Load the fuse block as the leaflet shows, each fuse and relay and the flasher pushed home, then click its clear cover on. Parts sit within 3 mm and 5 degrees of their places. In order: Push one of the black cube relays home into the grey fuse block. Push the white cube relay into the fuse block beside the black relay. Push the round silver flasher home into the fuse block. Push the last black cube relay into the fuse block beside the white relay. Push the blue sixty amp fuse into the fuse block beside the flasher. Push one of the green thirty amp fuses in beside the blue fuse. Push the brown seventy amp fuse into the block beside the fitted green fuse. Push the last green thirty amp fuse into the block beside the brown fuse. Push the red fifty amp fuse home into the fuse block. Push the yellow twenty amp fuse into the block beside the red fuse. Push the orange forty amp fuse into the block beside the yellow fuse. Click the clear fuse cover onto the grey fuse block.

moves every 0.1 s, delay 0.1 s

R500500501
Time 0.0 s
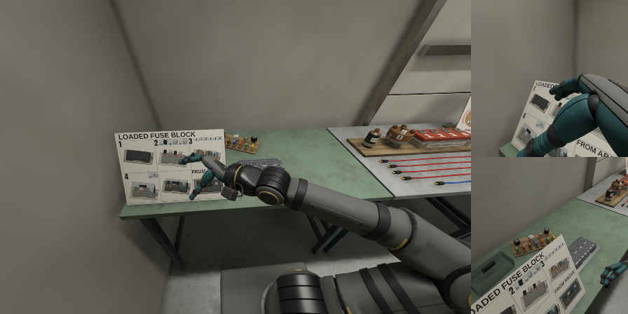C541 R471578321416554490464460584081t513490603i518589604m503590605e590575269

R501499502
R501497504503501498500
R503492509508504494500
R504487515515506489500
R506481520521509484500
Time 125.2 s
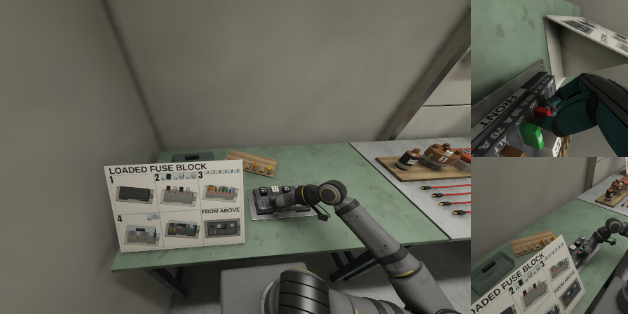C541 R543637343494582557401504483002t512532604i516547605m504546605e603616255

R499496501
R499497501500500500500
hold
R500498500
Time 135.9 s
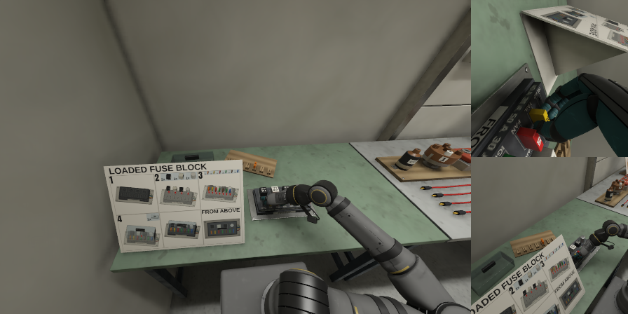C541 R536636342495586551400497495014t512525604i517552605m503552604e603612257

R497479518500504500500t501500500
R495481534500506499500t500501500
R492486549500509499500
R490491558501510499500e493472548
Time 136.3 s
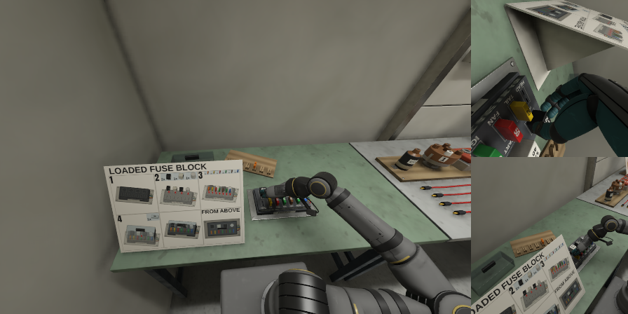C541 R535630347498586551400498499017t513524604i517553605m503553605e603607263

R489496562501512500500
R489499564501512500500
R490502564501512499500
R490503564502512499500
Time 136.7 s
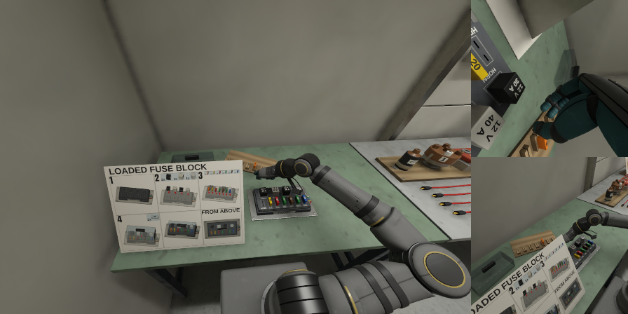C541 R531628369505586551401499512016t512525604i517553605m503553605e599597281

R490505560502511499500e475488545
R491507555502511499500e476493540
R493510545501509499500
R495511534501507499500
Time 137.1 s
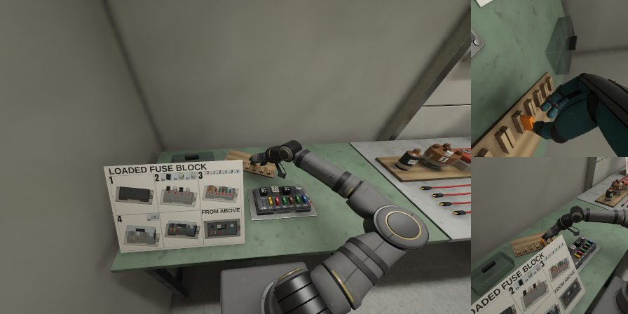C541 R528629390513585550403500525016t512525604i517553605m503553605e591592297

R497509520
hold
hold
hold
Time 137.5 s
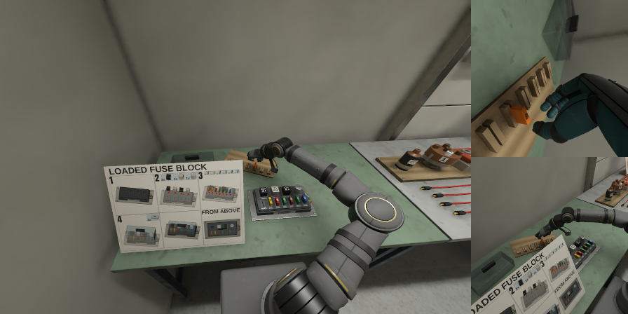C541 R527632399517585550405500531016t512525604i517553605m503553605e586591304

hold
hold
R501509500t500498500i500503500m500503500
R502517500
R502522500
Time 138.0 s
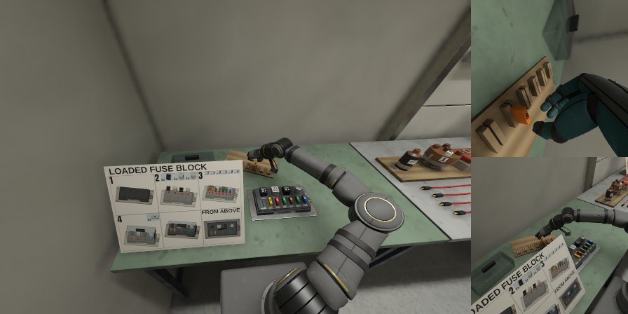C541 R527633399517585550405500531017t512524604i517554605m503554605e586592304

R501521500
R500515500
hold
hold
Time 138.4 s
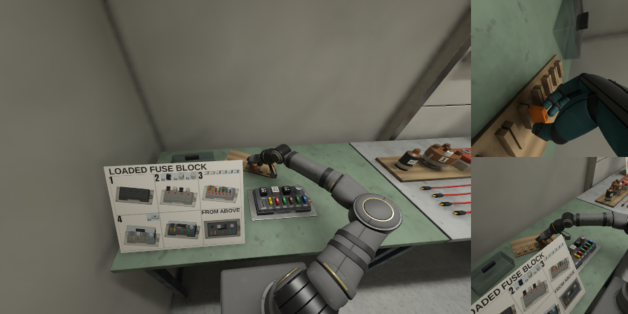C541 R527640399517585550405500531021t512523604i517556605m503556605e587593304

hold
Rt500503500i500499500m500497500
Rt500505500i500497500m500495500
Rm500495500
Rt500504500i500497500m500495500
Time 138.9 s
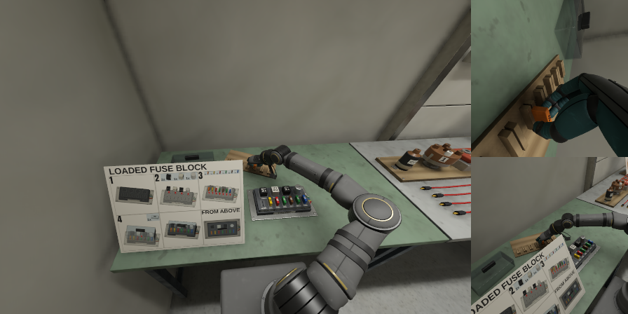C541 R527641399517585550405500531015t512526604i517555605m503553605e587594304

Rt500504500i500496500m500495500
Rt500504500m500495500
Rt500504500i500496500m500495500
Rt500499500i500496500m500500499
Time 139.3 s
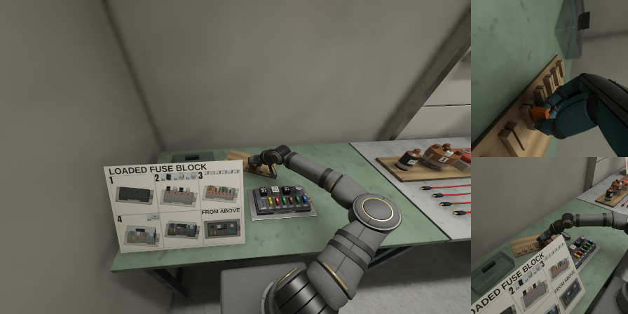C541 R527641399517585550405500531007t513529605i517551605m503548606e587594304

Ri500496500m500500499
hold
Rt501507498i500499499m500497499
Rt501511497i500497499m501495499
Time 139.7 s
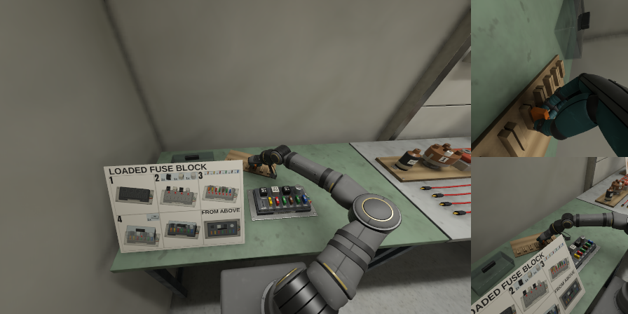C541 R527641399517585550405500531007t512528605i517548605m503548605e587593304

R500498500t501514496i500495498
R500491500t501512497
R500482497500499500500t501510497m500494498
R501476487500497500500m500494497
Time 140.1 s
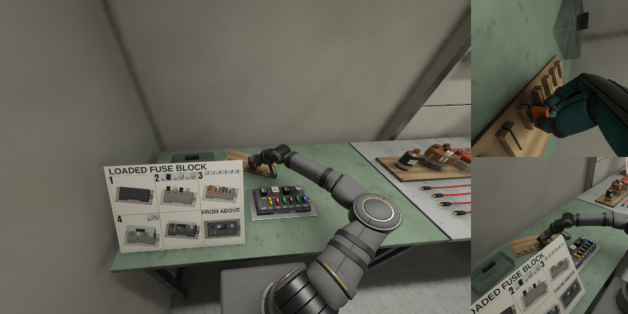C541 R527639399517585550405500531004t513531604i518549605m504548606e587593304

R502474474500494501500e513498480
R503474460500492501500e519501470
R503477450500490501500e522504464
R503480444500489501500e522507460
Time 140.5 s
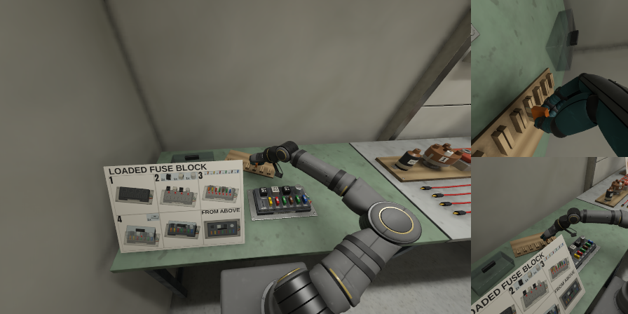C541 R528630389512585552403499524004t513531605i518548605m504547606e591592298

R504483442500488501500
R504487441500488501500
R504490440500487501500
R503495440499487502500
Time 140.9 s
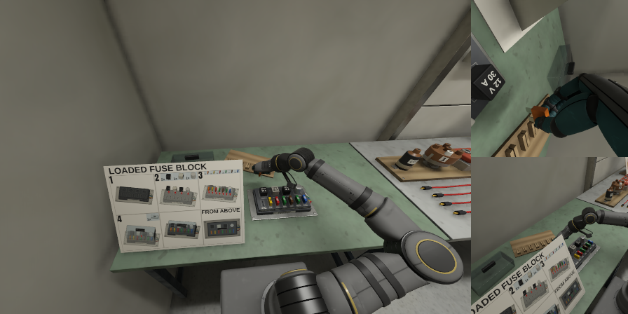C541 R528624368504584554401498510004t513531605i518548605m504547606e598594283

R503499441499488502500
R503507447499489501500
R503513456499490501500e506531469
R502519470499493501500
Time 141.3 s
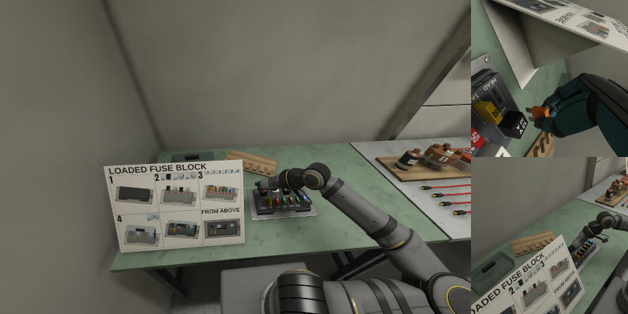C541 R529624348495584554400497496004t513531605i518548605m504547606e603603268

R501521483
R500516493499498500500
hold
hold
